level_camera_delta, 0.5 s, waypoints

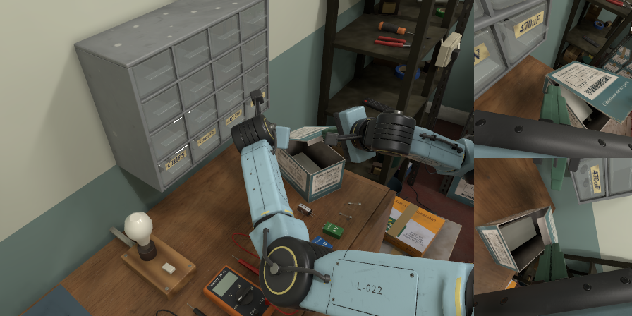R 181 553 722, -39 53 75, -25 -85 47, 0. L 50 573 756, 22 59 78, 96 0 -27, 0. Camera 1573, -4 65 76, 100 7 0

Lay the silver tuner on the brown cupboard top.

R501500499499500500513 L499499498500501500500
